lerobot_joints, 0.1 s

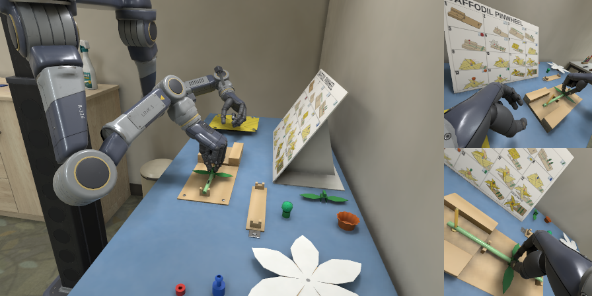R joints 38 35 -97 117 0 -95 67, 390 -49 817, 1 0 -100, 100 -3 1, 0, tips 16 38 125, 16 55 125, 6 45 62, -10 43 56, -22 42 51. L joints 89 24 -59 92 82 -95 -12, 391 253 856, -21 -76 -62, -97 26 0, 26, tips 15 -26 125, 24 -68 125, 6 -67 125, -10 -41 66, -21 -39 60. Torso joints 541. Base. Camera 524 -747 1182, -14 91 -39, 99 17 3
{"right_j1.pos": 38.3, "right_j2.pos": 34.6, "right_j3.pos": -96.8, "right_j4.pos": 116.8, "right_j5.pos": 0.4, "right_j6.pos": -95.4, "right_j7.pos": 67.3, "right_grip.pos": 0, "right_thumb_x.pos": 15.6, "right_thumb_y.pos": 38.2, "right_thumb_z.pos": 124.5, "right_index_x.pos": 16.2, "right_index_y.pos": 54.6, "right_index_z.pos": 125.3, "right_middle_x.pos": 6.4, "right_middle_y.pos": 45.3, "right_middle_z.pos": 62.3, "right_ring_x.pos": -10.2, "right_ring_y.pos": 43.0, "right_ring_z.pos": 56.1, "right_little_x.pos": -21.9, "right_little_y.pos": 42.0, "right_little_z.pos": 50.7, "left_j1.pos": 88.7, "left_j2.pos": 24.3, "left_j3.pos": -59.0, "left_j4.pos": 91.5, "left_j5.pos": 82.1, "left_j6.pos": -95.1, "left_j7.pos": -12.5, "left_grip.pos": 27, "left_thumb_x.pos": 15.0, "left_thumb_y.pos": -26.3, "left_thumb_z.pos": 124.5, "left_index_x.pos": 23.9, "left_index_y.pos": -67.5, "left_index_z.pos": 125.0, "left_middle_x.pos": 5.8, "left_middle_y.pos": -66.9, "left_middle_z.pos": 125.4, "left_ring_x.pos": -9.9, "left_ring_y.pos": -40.7, "left_ring_z.pos": 66.4, "left_little_x.pos": -21.0, "left_little_y.pos": -38.8, "left_little_z.pos": 60.0, "t1.pos": 540.5, "forward.pos": 0.0, "left.pos": 0.0, "turn_left.pos": 0.0}

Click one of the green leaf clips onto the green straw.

{"right_j1.pos": 39.7, "right_j2.pos": 34.1, "right_j3.pos": -98.7, "right_j4.pos": 115.3, "right_j5.pos": -0.2, "right_j6.pos": -93.5, "right_j7.pos": 67.5, "right_grip.pos": 0, "right_thumb_x.pos": 17.0, "right_thumb_y.pos": 46.4, "right_thumb_z.pos": 122.1, "right_index_x.pos": 17.2, "right_index_y.pos": 47.9, "right_index_z.pos": 122.9, "right_middle_x.pos": 6.4, "right_middle_y.pos": 45.4, "right_middle_z.pos": 62.2, "right_ring_x.pos": -10.4, "right_ring_y.pos": 43.3, "right_ring_z.pos": 56.1, "right_little_x.pos": -21.3, "right_little_y.pos": 41.5, "right_little_z.pos": 51.0, "left_j1.pos": 88.3, "left_j2.pos": 24.5, "left_j3.pos": -58.9, "left_j4.pos": 91.2, "left_j5.pos": 82.2, "left_j6.pos": -94.8, "left_j7.pos": -12.3, "left_grip.pos": 26, "left_thumb_x.pos": 15.1, "left_thumb_y.pos": -26.5, "left_thumb_z.pos": 124.5, "left_index_x.pos": 23.8, "left_index_y.pos": -67.6, "left_index_z.pos": 125.0, "left_middle_x.pos": 5.8, "left_middle_y.pos": -66.9, "left_middle_z.pos": 125.5, "left_ring_x.pos": -9.9, "left_ring_y.pos": -40.9, "left_ring_z.pos": 66.3, "left_little_x.pos": -20.7, "left_little_y.pos": -38.8, "left_little_z.pos": 60.0, "t1.pos": 539.9, "forward.pos": 0.0, "left.pos": 0.0, "turn_left.pos": 0.0}
